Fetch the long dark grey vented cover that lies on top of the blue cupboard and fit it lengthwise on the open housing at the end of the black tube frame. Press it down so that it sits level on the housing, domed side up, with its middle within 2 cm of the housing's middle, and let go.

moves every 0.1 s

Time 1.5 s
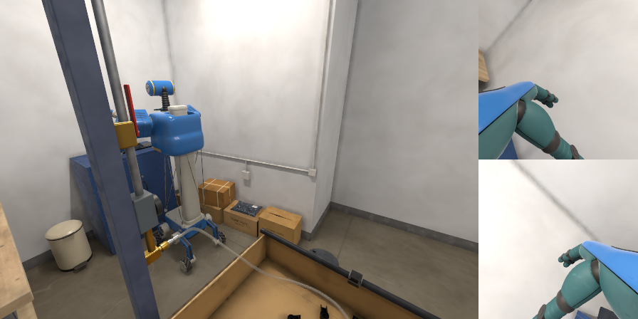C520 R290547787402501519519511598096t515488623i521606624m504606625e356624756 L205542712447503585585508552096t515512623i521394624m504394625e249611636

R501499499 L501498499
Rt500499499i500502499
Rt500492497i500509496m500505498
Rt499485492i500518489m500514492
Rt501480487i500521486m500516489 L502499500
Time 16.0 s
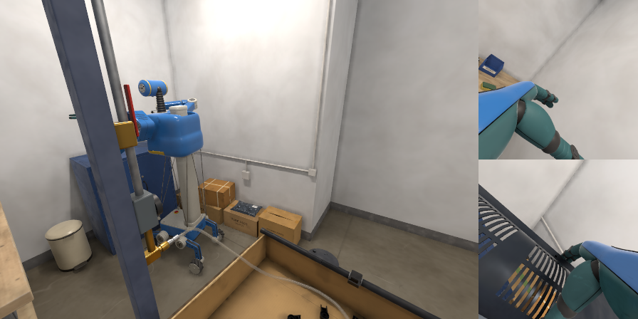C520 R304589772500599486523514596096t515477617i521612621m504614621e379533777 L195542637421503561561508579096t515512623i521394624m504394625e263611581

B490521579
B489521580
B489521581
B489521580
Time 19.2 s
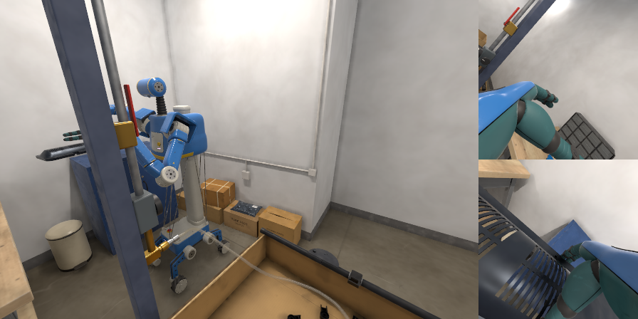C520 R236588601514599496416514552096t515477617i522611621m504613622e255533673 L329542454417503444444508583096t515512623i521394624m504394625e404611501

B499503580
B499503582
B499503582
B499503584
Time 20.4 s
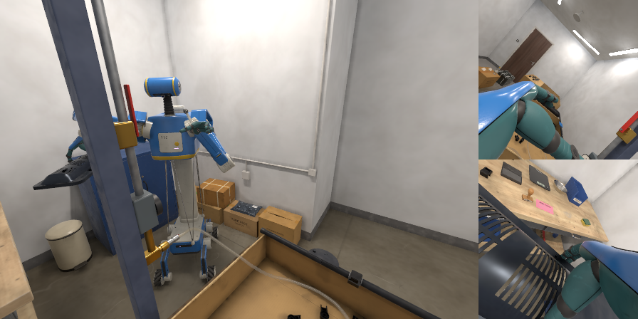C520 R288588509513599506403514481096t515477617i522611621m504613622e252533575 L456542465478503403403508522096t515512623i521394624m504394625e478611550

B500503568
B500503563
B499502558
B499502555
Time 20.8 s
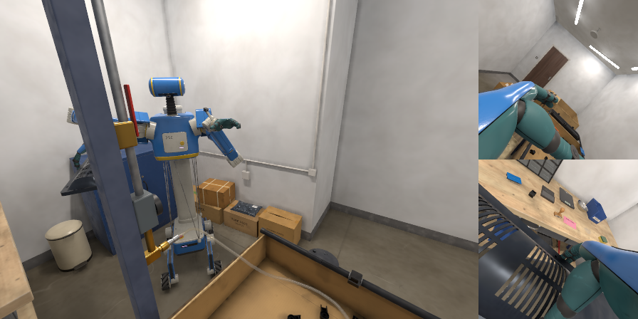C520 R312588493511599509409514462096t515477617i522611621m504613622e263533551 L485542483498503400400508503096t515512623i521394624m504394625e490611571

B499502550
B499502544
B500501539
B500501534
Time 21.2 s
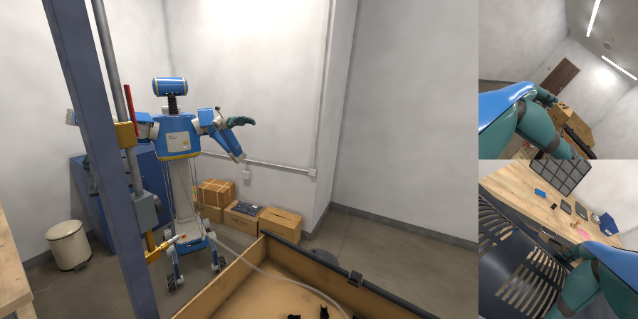C520 R330588485510599510415514449096t515477617i522611621m504613622e274533535 L503542500512503401401508489096t515512623i521394624m504394625e496611587

B500501527
B500501521
B500501515
B500501509
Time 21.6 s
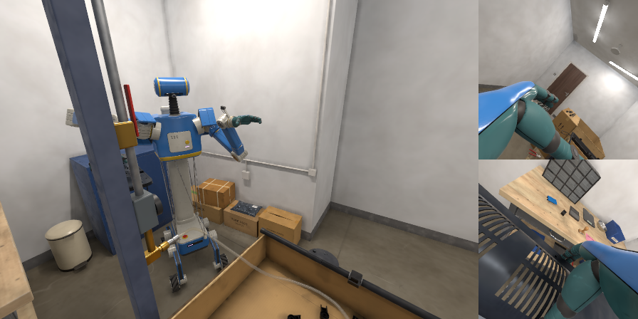C520 R339588482509599511419514443096t515477617i522611621m504613622e280533528 L511542509518503402402508482096t515512623i521394624m504394625e498611595

hold
hold
hold
B501501501
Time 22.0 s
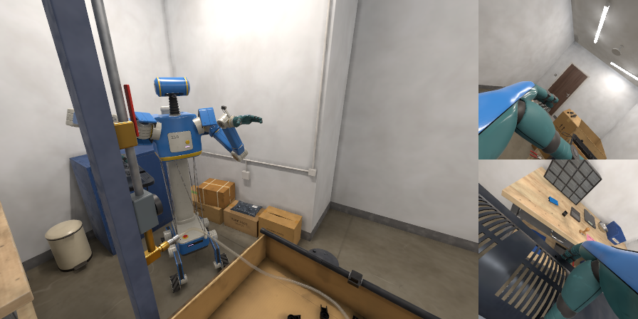C520 R340588482509599511419514443096t515477617i522611621m504613622e281533528 L512542510519503402402508481096t515512623i521394624m504394625e498611596

B505505506
B511512513
B518520522
B524528530
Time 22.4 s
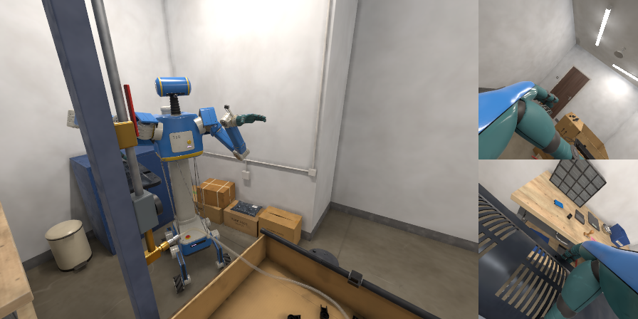C520 R350589478510599511421514440096t515477617i522611621m504613622e291533521 L520541513523502403403509477096t515512623i521394624m504394625e505611599

B530534537
Rt500520506i498484505m500486503 B535540544
B538544548
B540548552
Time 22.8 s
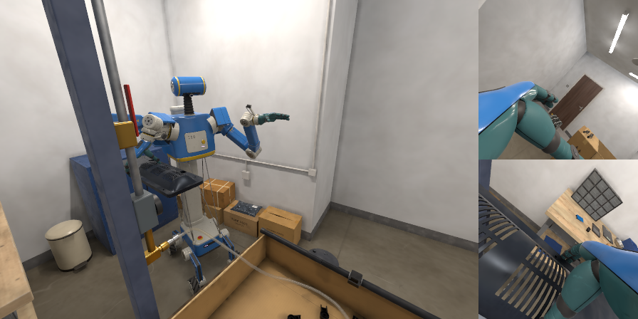C520 R393588471508599512430514430096t516476617i521611621m504613622e327533506 L557542528536503407407508465096t515512623i521394624m504394625e529611612

B542549554
B543551556
B542550555
Rt497520506i500484504m501486502 B541548553
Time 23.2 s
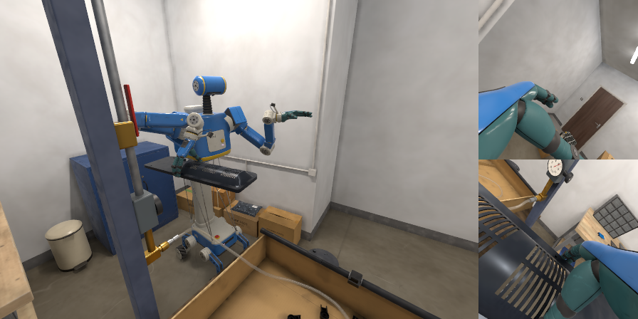C520 R445588470505599513443514419096t517476617i521611621m504613622e374533493 L598542553551503414414508450096t515512623i521394624m504394625e555611631

B540546550
B535541545
B531536540
B526529533
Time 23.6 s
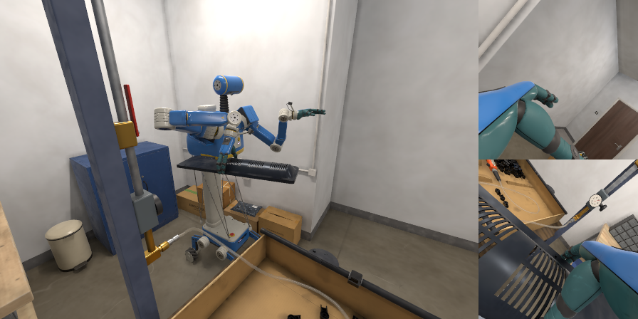C520 R490588476503599514454513412096t516476617i521611621m504612622e415533489 L629542580562503422422508438096t515512623i521394624m504394625e576611650

B520522525
B513515517
B506507508
B503502502
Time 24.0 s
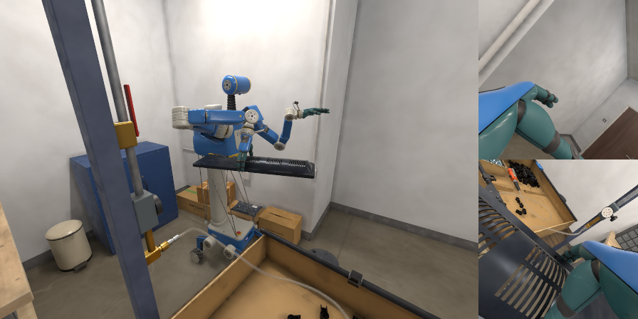C520 R507588481502599514459513410096t516476617i521611621m504612622e431533489 L640543592566503425425508434096t515512623i521394624m504394625e583611658

B505500499
B508499499
B513500500
B517500500
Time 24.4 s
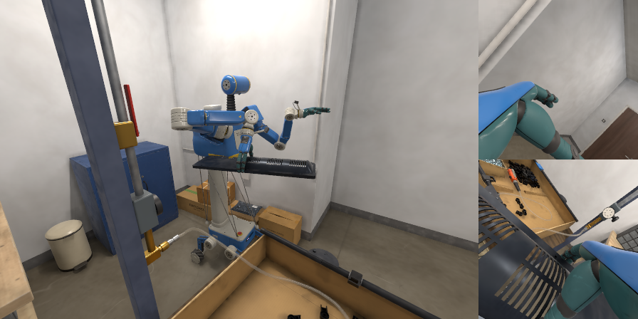C520 R507588478503599514460514410096t515476617i521611621m504612622e434533487 L641541589566502425425508434096t515512623i521394624m504394625e586611657

B521500500
B525500500
B530501500
B534500500
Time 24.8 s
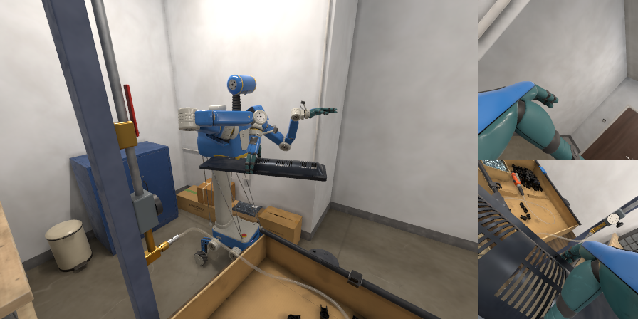C520 R517588473503599514460514410096t515476617i521611621m504612622e444533481 L651542584567502425425508434096t515512623i521394624m504394625e595611651

B537500500
B540500500
B544500500
B547500500
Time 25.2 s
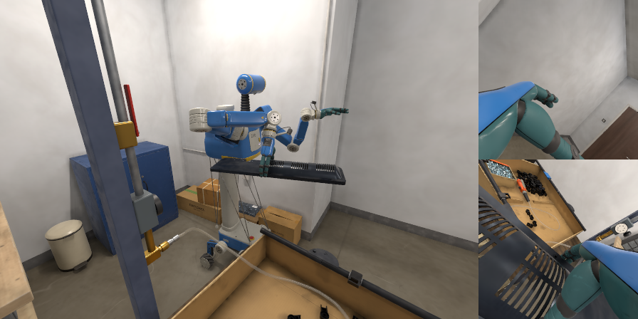C520 R533588463503599514460514410096t515476617i521611621m504612622e459533472 L666542575567503425425508434096t515512623i521394624m504394625e610611642

B550501500
B554501500
B556500500
B559500500
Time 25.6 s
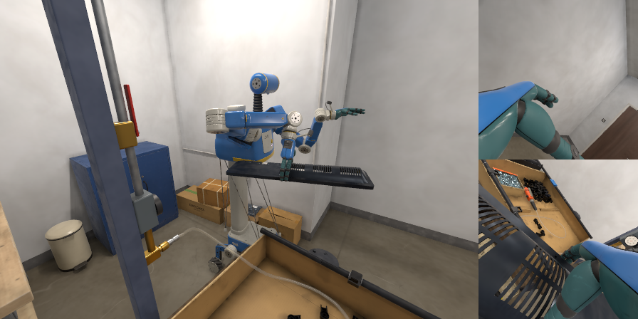C520 R553588452503599514460514410096t515476617i521611621m504612622e479533461 L687542563567503425425508434096t515512623i521394624m504394625e630611630

B563501500
B565501500
B566500500
B568500500
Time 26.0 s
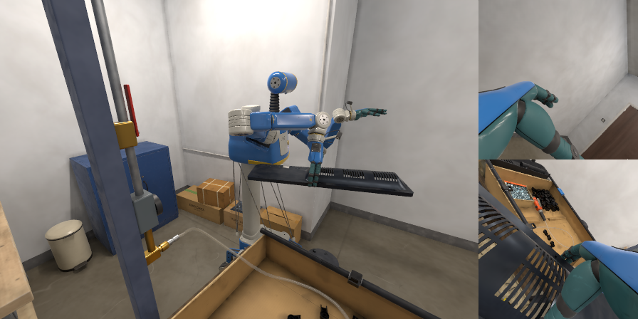C520 R578588437503599514459514410096t515476617i521611621m504612622e503533446 L711542548567503425425508434096t515512623i521394624m504394625e655611616

B570501500
B570501500
B571501501
B573500501
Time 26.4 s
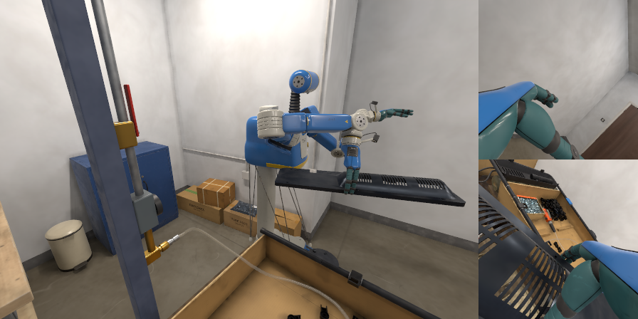C520 R605588421503599514460514410096t515476617i521611621m504612622e530533430 L738542533567503425426508434096t515512623i521394624m504394625e682611600

B574500500
B575501500
B575501500
B574500500
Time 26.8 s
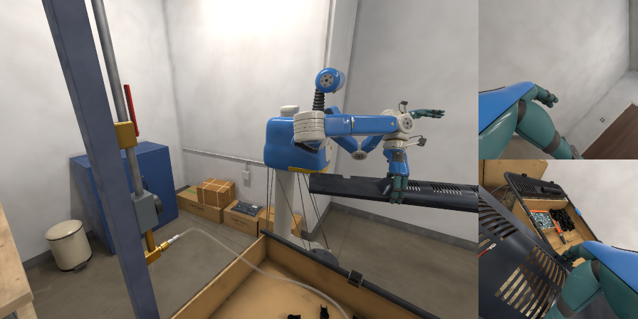C520 R633588404503599514460514410096t515476617i521611621m504612622e559533413 L767542516567503425426508434096t515512623i521394624m504394625e711611583

B573500500
B574501500
B574501500
B572501500
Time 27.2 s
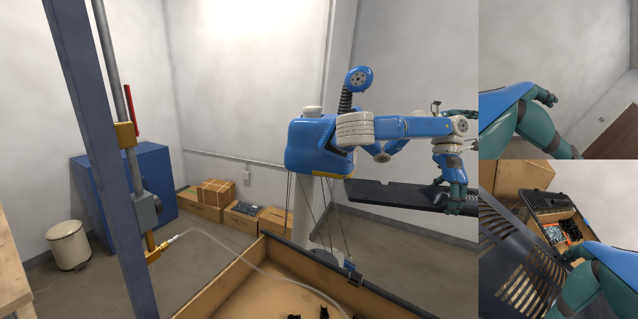C520 R661588388503599514460514410096t515476617i521611621m504612622e587533397 L794542499567503425426508434096t515512623i521394624m504394625e739611567

B571500500
B569500500
B568501501
B566501501
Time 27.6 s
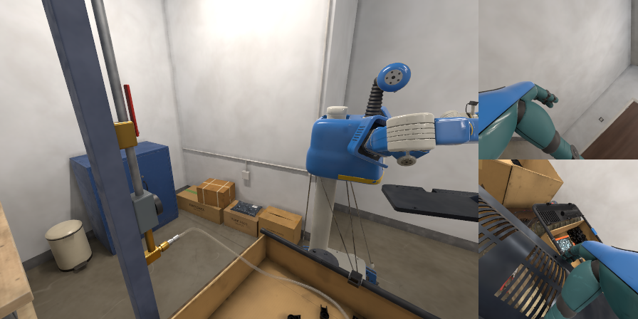C520 R688588372503599514460514410096t515476617i521611621m504612622e614533381 L821542484567503426426508434096t515512623i521394624m504394625e765611551

B564500500
B562500500
B559501500
B557501500
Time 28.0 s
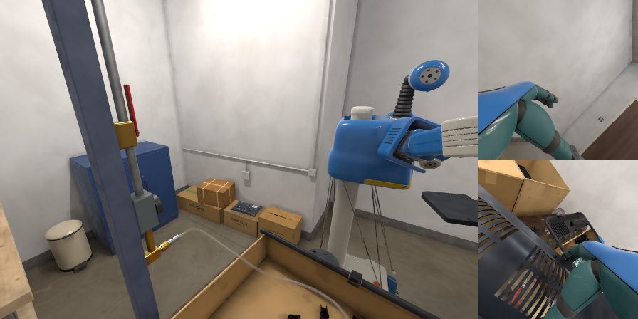C520 R712588358502599514460514410096t515476617i521611621m504612622e638533367 L845542470567503426426508434096t515512623i521394624m504394625e789611537

B554500500
B550500500
B548500500
B544501500
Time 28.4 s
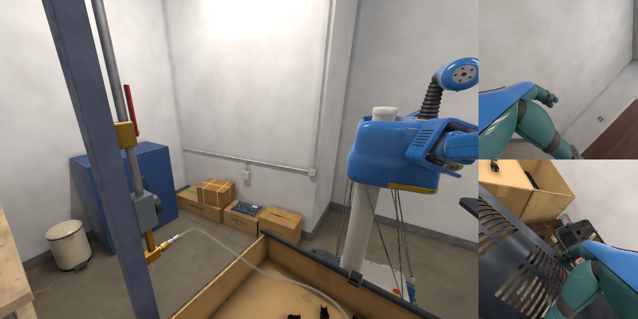C520 R732588347502599514460514409096t515476617i521611621m504612622e657533356 L865542458567503426426508434096t515512623i521394624m504394625e809611526

B541501500
B538500500
B533500500
B529500500
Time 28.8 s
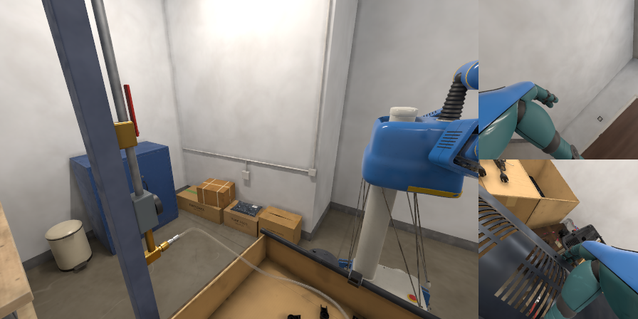C520 R747588338502599514460514409096t515476617i521611621m504612622e672533347 L880542450567503426426508434096t515512623i521394624m504394625e823611517

B526500500
B521500500
B517501500
B513500500
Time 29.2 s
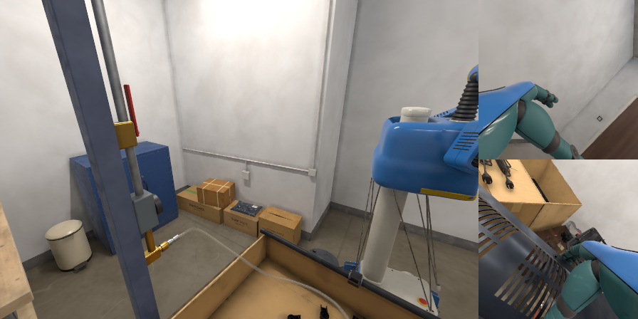C520 R755589333502599514460514410096t515476617i521611621m504612622e680533342 L888542445567503426426508434096t515512623i521394624m504394625e832611512

B510500500
hold
Rt497520505i499485504 B503500498
B507500492
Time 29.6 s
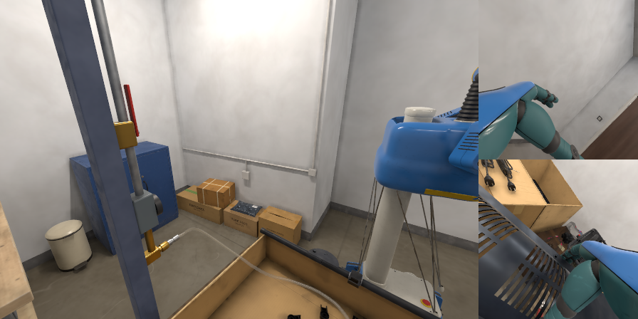C520 R757588332503599514460514410096t515476617i521611621m504612622e683533341 L890542443567503425425508434096t515512623i521394624m504394625e834611511

B516501482
B525501472
B533501462
B540501453
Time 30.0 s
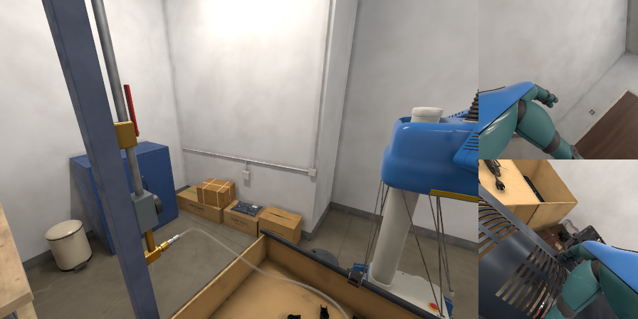C520 R754588325504599513452514413096t515477617i521611621m504613622e681533340 L896542425560502420420508440096t515512623i521394624m504394625e846611496

Rm501484503 B547500446
B553500438
B559500432
B564500427
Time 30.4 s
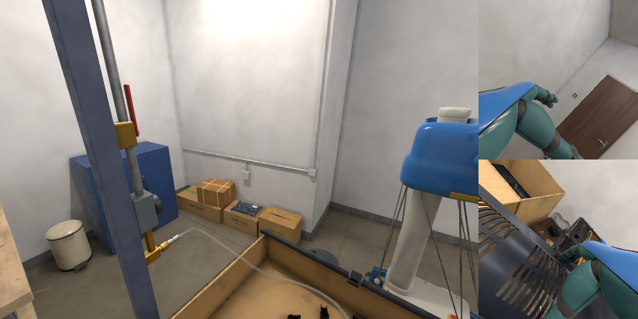C520 R747588310506599512437514424096t515477617i521611621m504613622e678533338 L905542382544502410411508456096t515512623i521394624m504394625e869611461

B566499424
B567499421
Rt499518506m500484503 B567499422
B568499421
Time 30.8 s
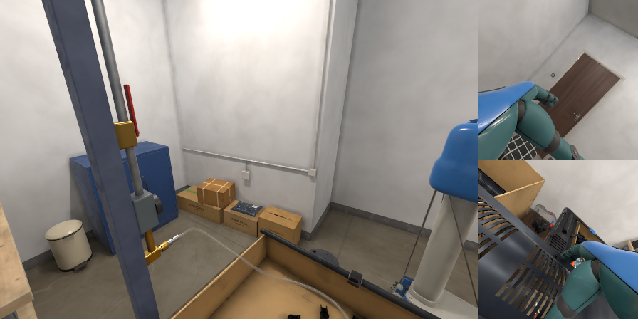C520 R734588292509599511421513441096t515477617i521611621m504613622e672533336 L905542325522503402403508478096t515512623i521394624m504394625e887611411

B566499423
B563499427
B559500432
B553500438
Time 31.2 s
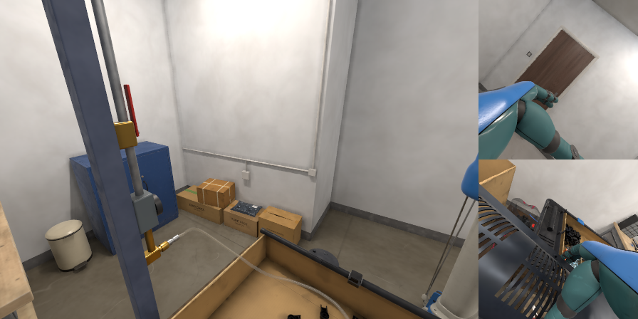C520 R717588279511599509409514460096t515476617i521610621m504612622e667533336 L891542272500503400400508501096t515512623i521394624m504394625e893611360

B548500445
B540500454
B533501461
B525501471
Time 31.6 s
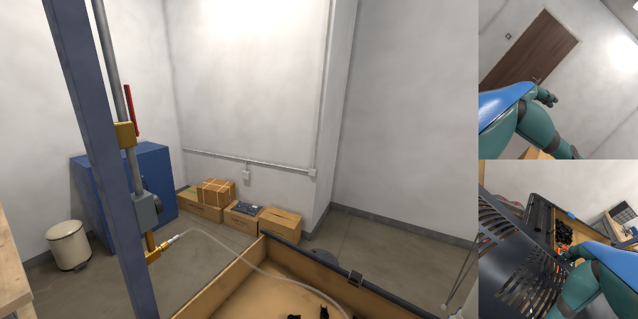C520 R704588272512599507404514474096t515476617i521610621m504612622e663533336 L874542240485503401402508515096t515512623i521394624m504394625e891611327

B516501482
B507500492
hold
hold
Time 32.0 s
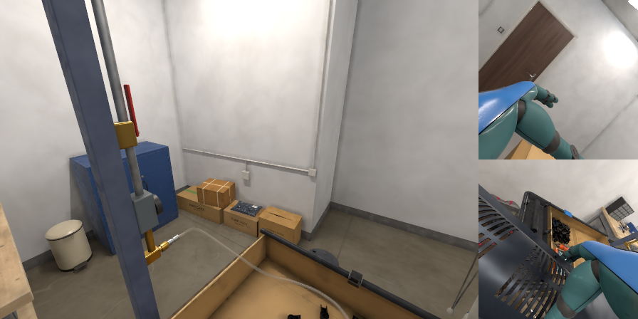C520 R701588271513599506404514477096t515476617i521610621m504612622e663533336 L870542233481503402402508519096t515512623i521394624m504394625e890611319

hold
hold
hold
hold
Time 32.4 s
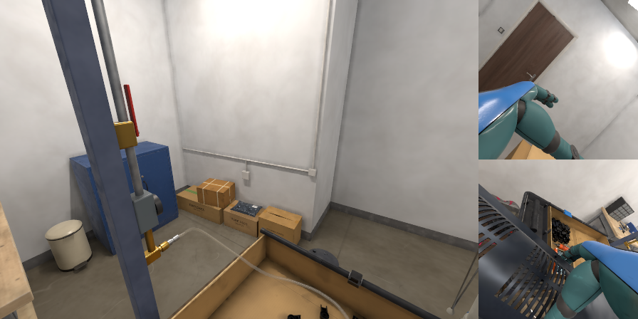C520 R701588271513599506404514477096t515476617i521610621m504612622e663533336 L870542233481503402402508519096t515512623i521394624m504394625e890611319

hold
hold
R496500496500504499500
R491504489500508499500
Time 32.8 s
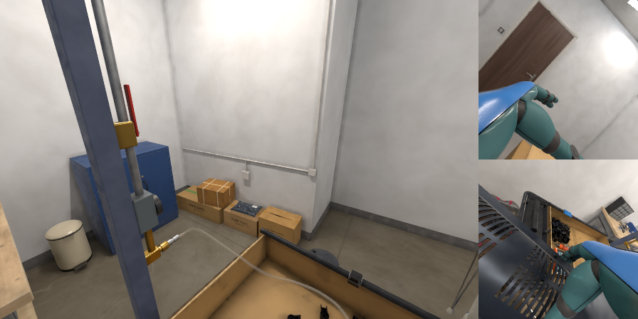C520 R700588271513599506403514479096t515476617i521610621m504612622e663533336 L870542234481503402402508519096t515512623i521394624m504394625e890611319

R484509482500513498500
R480512477499516498500
R477514475499518498500
R477513474499519498500
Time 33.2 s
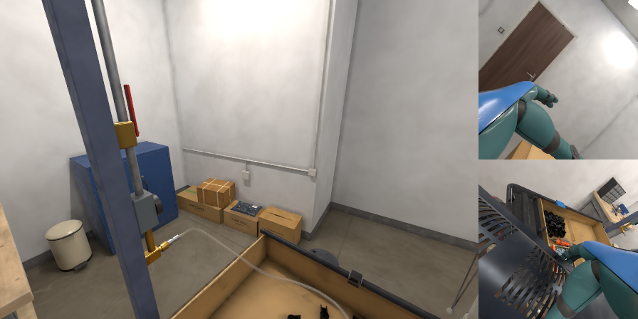C520 R692594262517599503401517499096t515476617i521610621m504612622e663537330 L870542234481503402402508519096t515512623i521394624m504394625e890611319

R477513475499519498500
R478513475499519498500
R478513475499519498500t499520506i499486504m500487502
R478513474499519498500
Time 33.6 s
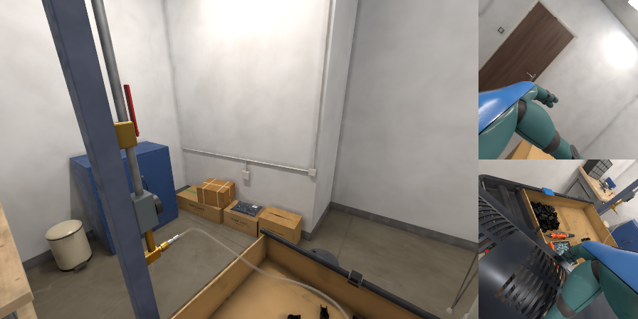C520 R683600251520598498405520526096t515476617i521610621m504612622e665541322 L870542234481503402402508519096t515512623i521394624m504394625e890611319

R478513474499518498500
R478512474499518498500
R478512475499519498500
R478513475499519498500
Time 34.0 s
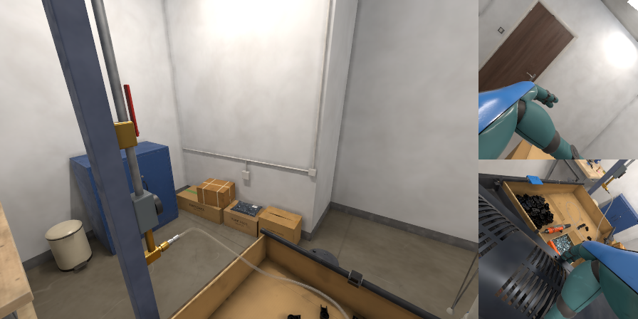C520 R673606240522597492416523549096t515476617i521611621m504612622e668547312 L870542233481503402402508519096t515512623i521394624m504394625e890611319

R477514475499518498500
R476516476498516498500
R474519478498512498500
R473522480497509498500
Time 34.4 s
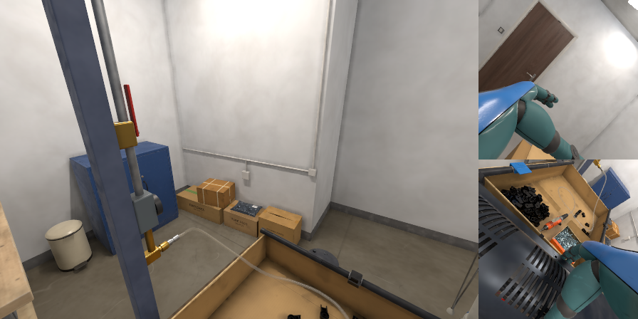C520 R663614229523596487430526567096t515476617i521611621m504612622e674555302 L870542233481503402402508519096t515512623i521394624m504394625e890611319

R473523483497506498500
R476521487497503498500
R482516492
R487510495498499500500
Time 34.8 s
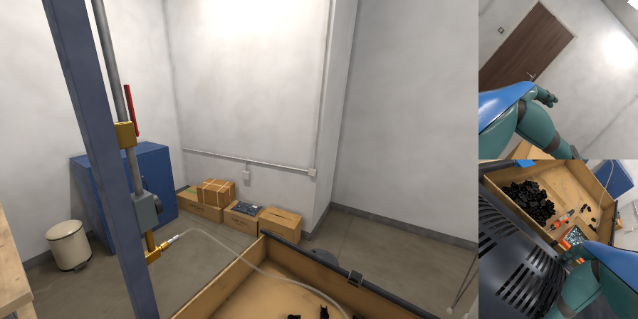C520 R653624223526595483436530570096t516476617i521611621m504612622e681561294 L870542233481503402402508519096t515512623i521394624m504394625e890611319

R493504498
hold
R501497502499500500500
hold
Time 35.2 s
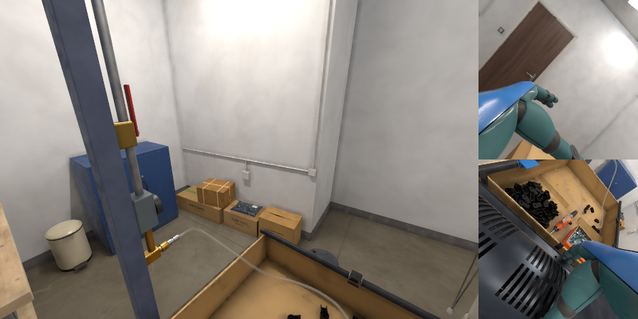C520 R651626222526595482435531569096t515476617i521611621m504612622e683563292 L870542234481503402402508519096t515512623i521394624m504394625e890611319

hold
hold
hold
R503495502t497520506i500486504m501486502
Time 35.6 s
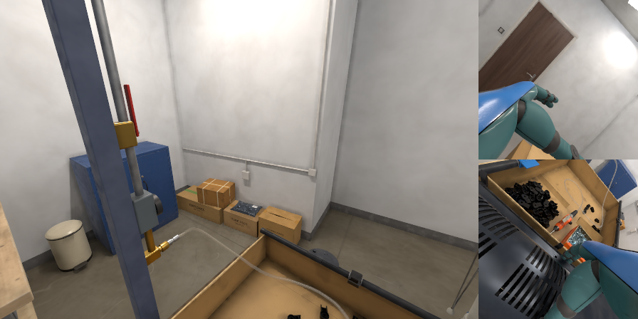C520 R651626222526595482435531569096t515476617i521611621m504612622e683563292 L870542233481503402402508519096t515512623i521394624m504394625e890611319

hold
hold
hold
R499500504
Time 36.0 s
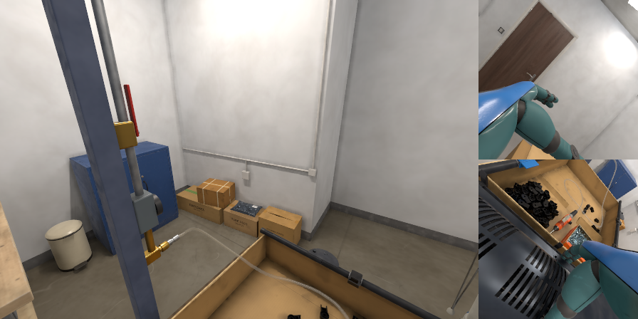C520 R651625222526595482435531569096t515476617i521611621m504612622e683563292 L870542234481503402402508519096t515512623i521394624m504394625e890611319

R497503507
R495506509
R494507510
R493508511
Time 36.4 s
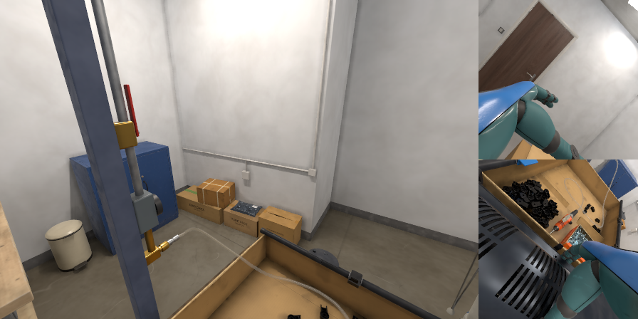C520 R649629225526595482435531569096t515476617i521611621m504612622e680564295 L870542234481503402402508519096t515512623i521394624m504394625e890611319

R494507510
R495506509
R497504507e498500500
hold
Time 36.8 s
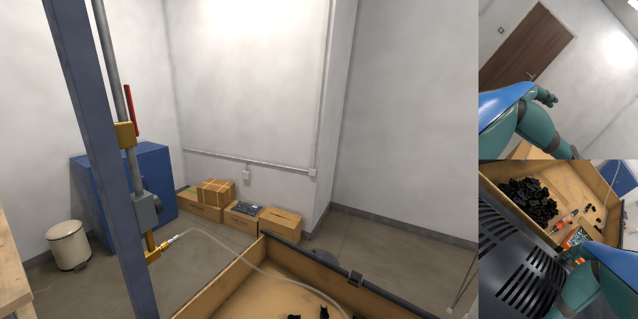C520 R647633228526595482435531569096t515476617i521611621m504612622e678565297 L870542234481503402402508519096t515512623i521394624m504394625e890611319

hold
R501496502t499520506
hold
hold
